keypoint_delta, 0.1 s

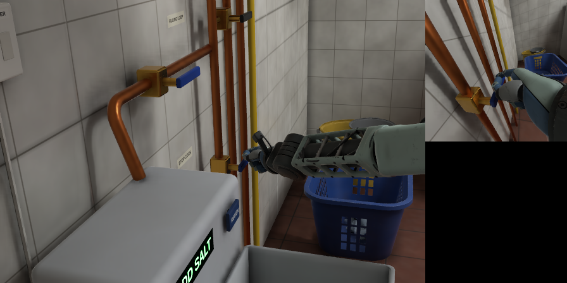R 45 519 1178, -77 54 34, 38 -4 93, 0, tips 28 65 79, 24 95 101, 5 34 54, -9 31 49, -19 32 46. Camera 1142, -2 36 93, 100 5 0

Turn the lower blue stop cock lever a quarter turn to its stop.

R501499500501500499501501499t500500500i496499501m500500500r500500501l500500500
